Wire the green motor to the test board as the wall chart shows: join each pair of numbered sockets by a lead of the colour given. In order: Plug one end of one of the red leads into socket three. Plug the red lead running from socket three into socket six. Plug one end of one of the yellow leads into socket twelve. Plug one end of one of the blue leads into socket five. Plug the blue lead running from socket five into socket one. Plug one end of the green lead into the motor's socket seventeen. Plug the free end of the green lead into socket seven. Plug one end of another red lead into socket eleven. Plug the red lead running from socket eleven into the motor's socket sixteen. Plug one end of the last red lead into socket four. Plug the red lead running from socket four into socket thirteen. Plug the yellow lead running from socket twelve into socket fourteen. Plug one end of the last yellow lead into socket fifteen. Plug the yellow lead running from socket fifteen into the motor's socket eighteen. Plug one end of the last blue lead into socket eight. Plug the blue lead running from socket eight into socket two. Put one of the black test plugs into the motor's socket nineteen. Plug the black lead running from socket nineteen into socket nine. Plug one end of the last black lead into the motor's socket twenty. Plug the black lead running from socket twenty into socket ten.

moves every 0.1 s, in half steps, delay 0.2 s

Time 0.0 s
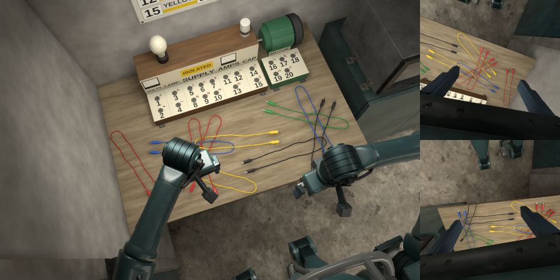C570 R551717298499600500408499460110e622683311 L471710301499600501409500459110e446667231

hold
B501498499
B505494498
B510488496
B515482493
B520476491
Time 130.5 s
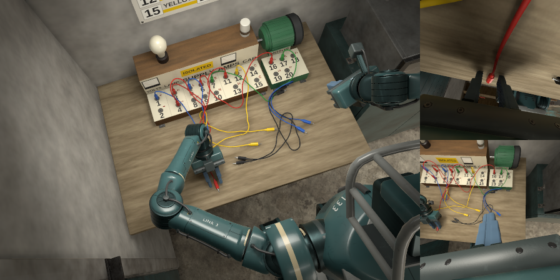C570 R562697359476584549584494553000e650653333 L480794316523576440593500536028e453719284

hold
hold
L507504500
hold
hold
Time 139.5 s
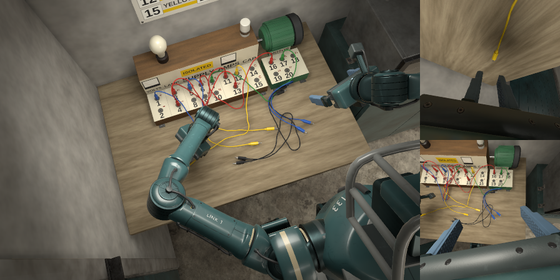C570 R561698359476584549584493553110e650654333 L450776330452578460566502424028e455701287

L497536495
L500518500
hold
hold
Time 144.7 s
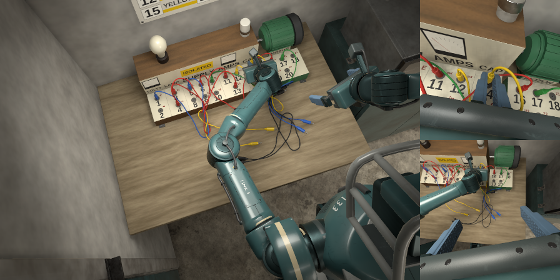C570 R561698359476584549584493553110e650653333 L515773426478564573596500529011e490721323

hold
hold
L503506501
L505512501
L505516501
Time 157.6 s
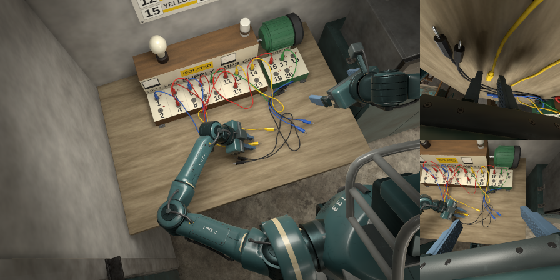C570 R561698359476584549584493553110e650654333 L514794353564577505491500600028e455739280

L500502500500500500472
hold
hold
hold
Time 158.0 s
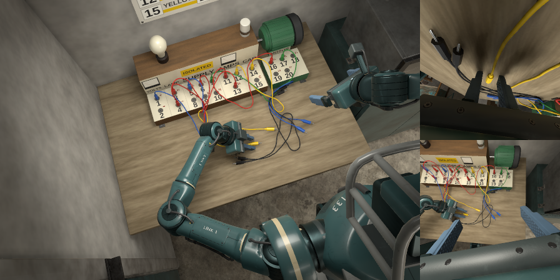C570 R561698359476584549584493553110e650654333 L514794353564577506491500600028e455739280

hold
hold
hold
hold
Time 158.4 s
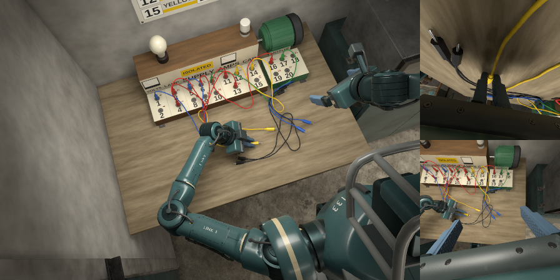C570 R562698359476584549584493553110e650654333 L514794353564577506491500600011e455739280

L497484502
L491464505501500502500
L488432519513504506500e490468499
L488412528528512512500e489458502
L493414539546524520500
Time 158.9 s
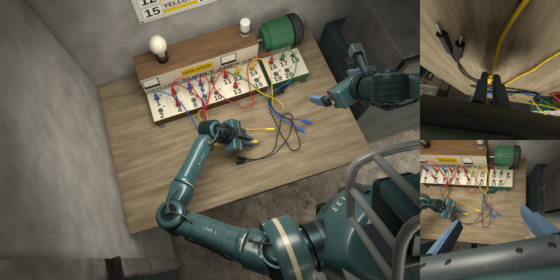C570 R561698359476584549584493553110e650654333 L513790354563577506491499600011e455738280

L497430546561534529500
L502444555566538538500
L503452561566538545500
L507460563561540550500
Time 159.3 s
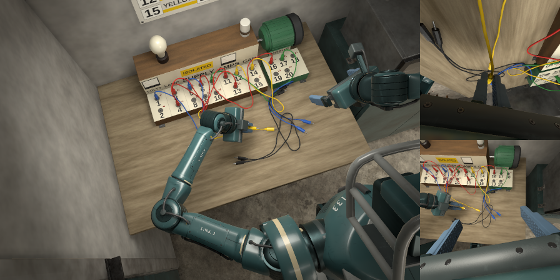C570 R561698359476584549584493553110e650653333 L511773362552582524513465593011e453730280

L508466562557540555500
L510470561552540558500
L512474560549538561500
L515478561545536566500e522478545
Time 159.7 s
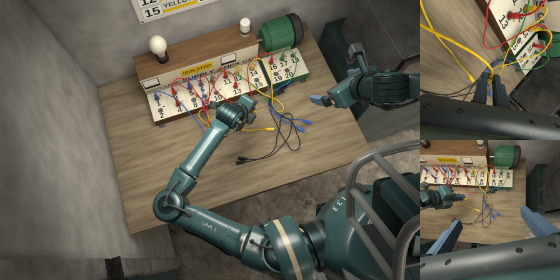C570 R561698359476584549584493553110e650653333 L512765374533583545550444566011e455727286

L516480560541536571500
L518484563534534575500
L517490569529530574500
L514500591520520555500
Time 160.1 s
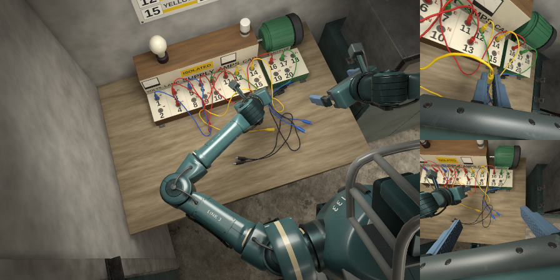C570 R562698359476584549584493553110e650654333 L516760388507574567591468526011e459722296

L506516610512510532500
L501546594505504513500e553516548
L500566560502502503500
L498560529
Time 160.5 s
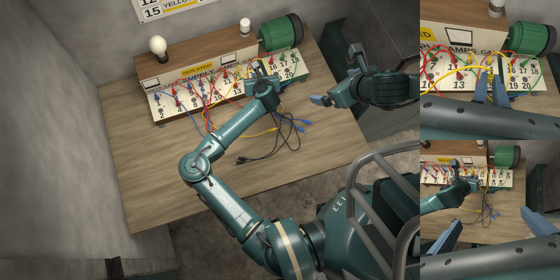C570 R562698359476584549584493553110e650653333 L518761408491565576599500512011e471721310

L499544510
L498524501
L499512498
hold
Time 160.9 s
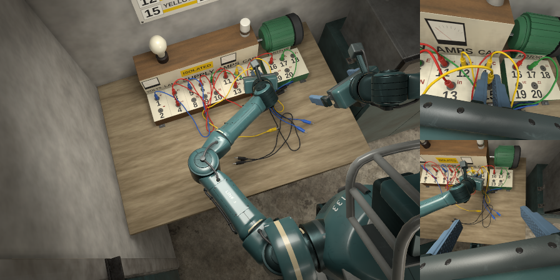C570 R561698359476584549584493553110e650653333 L518772414491565576599501511011e477726314

hold
hold
L507506500
L512510500
L509514499
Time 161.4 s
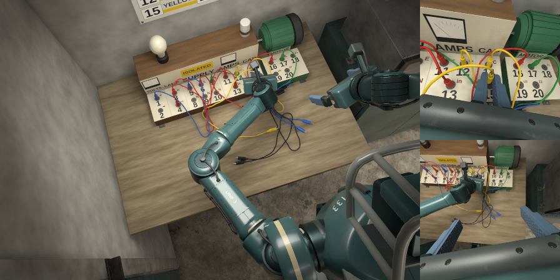C570 R561698359476584549584493553110e650654333 L518773414491565576599500511011e477727314

L503516501
L500520500
L500520500
hold
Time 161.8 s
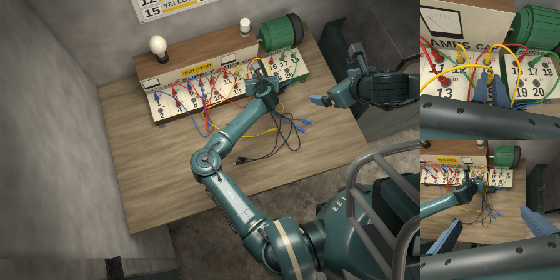C570 R562698359476584549584493553110e650654333 L520775414491565576599500511011e478729314

L500512500
hold
L500506500500500500500
hold
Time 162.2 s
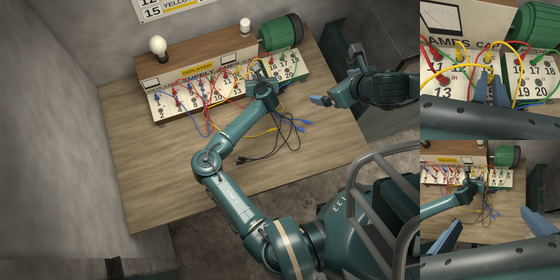C570 R561698359476584549584493553110e650654333 L520777414491564576599500511011e478730314

hold
L499514498497500499500
L498524497495498499500
L498534497493498500500
L497540495
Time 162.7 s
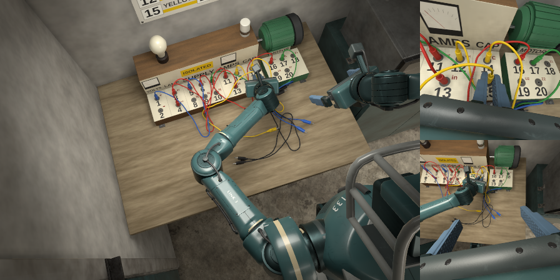C570 R562697359476584549584493553110e650654333 L520778414491564576599500511011e478730314

L495536496497500499500
L495532496497500499500
L495532496487498498500
L495532499478498499500e512486514
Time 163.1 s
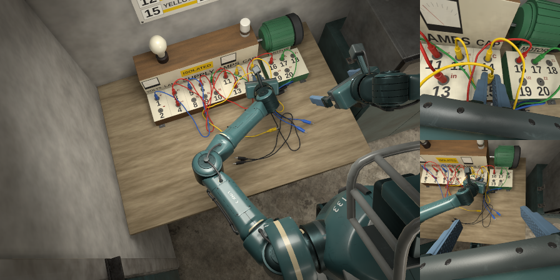C570 R562697358476584549584493553110e650653333 L520779414491563577599500512011e479732314

L496532498
L496528498496500500500
L498516497503500501500
L500502500503500501500
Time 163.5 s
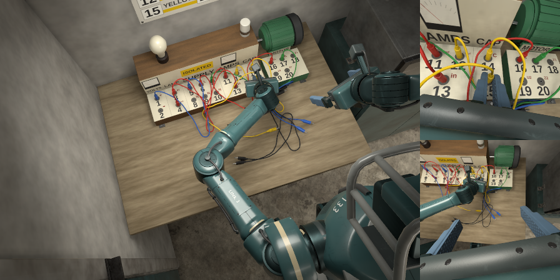C570 R562697358476584549584493553110e650654333 L520779414491567574599500512011e479730315

L500500500500500500500
hold
L500498500
hold
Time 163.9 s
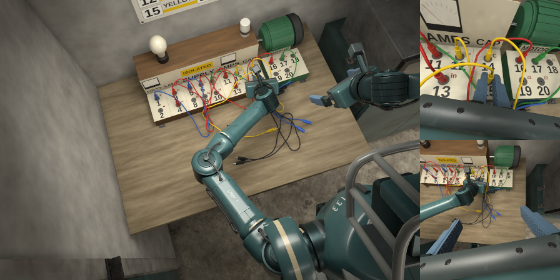C570 R562698359476584549584493553110e650654333 L520779414491565576599500512011e479730315

hold
L500500500502500499510
L502502499500500500513
hold
L501500497
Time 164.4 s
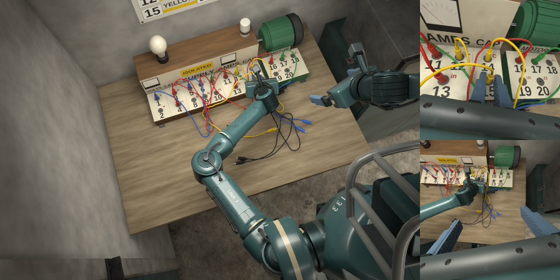C570 R561697359476584549584493553110e650654333 L520779414491564576599500511020e479730315

L500490488
L503476473
L504450451497500499500
L508428433495500499504
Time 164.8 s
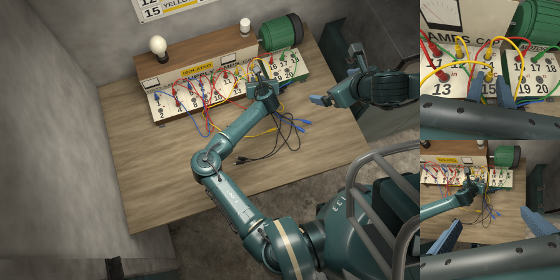C570 R561698359476584549584493553110e650654333 L520779413491565576599500511024e478730314

L509418421490498494500e463450475
L512424417483494487500
L513448423482484469500
L514476432483474450500
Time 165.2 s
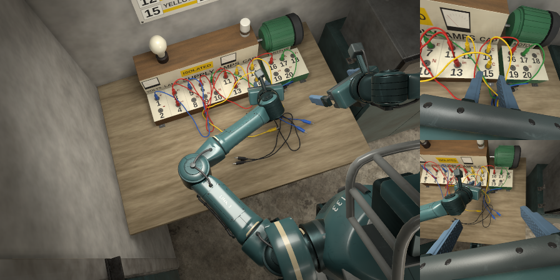C570 R561698359476584549584493553110e650654333 L522766400492567573599499512028e471723309

L512502445479464436500
L511514455476458431500
L512518461473456430500e478528466
L511518463470456432500e482524469
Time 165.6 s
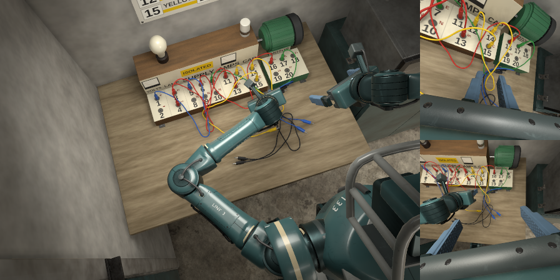C570 R561698359476584549584493553110e650654333 L525759384507578563587465534028e464723303

L509518464465454435500
L508522465461454437500
L506524466459454441500
L505526469454454444500
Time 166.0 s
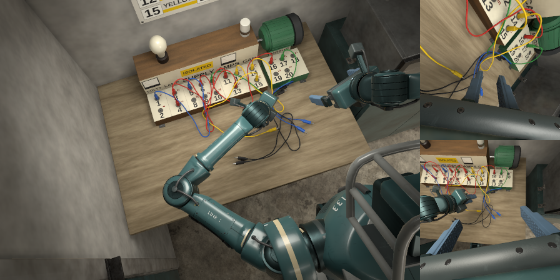C570 R561698359476584549584493553110e650653333 L527763376528582550546443568028e461728296

L505528472448454447500
L503530477446456450500
L501538478443458454500
L501548478445460460500
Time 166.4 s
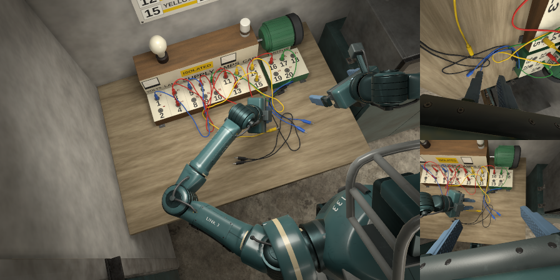C570 R561698359476584549584493553110e650653333 L528768371545581537502457590028e459735291

L502560480462472474500
L504568484479486487500
L503556489
L501536495
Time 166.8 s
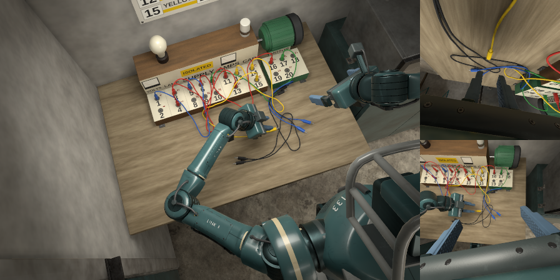C570 R561698359476584549584493553110e650653333 L528778366560577523469496595028e460741288

L499518498
L499508498500500500500
hold
hold
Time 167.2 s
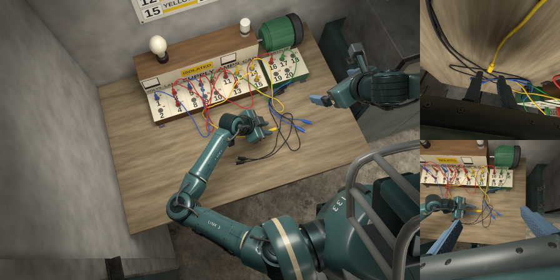C570 R561698359476584549584493553110e650653333 L529787365561577521467500594028e460744287

L507512505500502500500
L516524507
L517532506500502500500
L513530506501502502500
